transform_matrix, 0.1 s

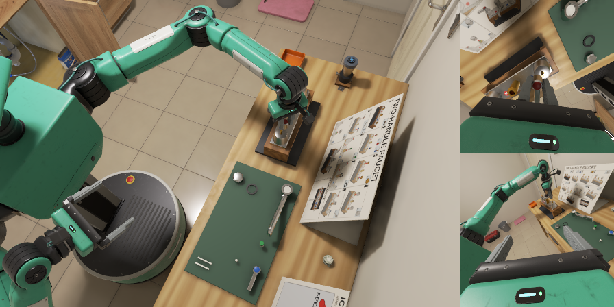R 389 -54 1180, 27 90 -35, 91 -36 -23, 110. L 666 424 982, 0 0 -100, -69 -72 0, 23. Base. Camera 798 -145 1937, -24 38 -90, 91 40 -7
right matrix: 0.329 0.905 0.269 0.389 0.256 -0.359 0.897 -0.054 0.909 -0.226 -0.350 1.180; gripper: 0.110
left matrix: 0.720 -0.694 0.001 0.666 -0.694 -0.720 0.000 0.424 0.000 -0.001 -1.000 0.982; gripper: 0.023
base: 0.000 0.000 0.000

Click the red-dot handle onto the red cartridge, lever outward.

right matrix: 0.328 0.906 0.269 0.389 0.256 -0.359 0.897 -0.054 0.909 -0.225 -0.350 1.180
left matrix: 0.598 -0.801 0.000 0.665 -0.801 -0.598 0.000 0.457 0.000 0.000 -1.000 0.983; gripper: 0.000
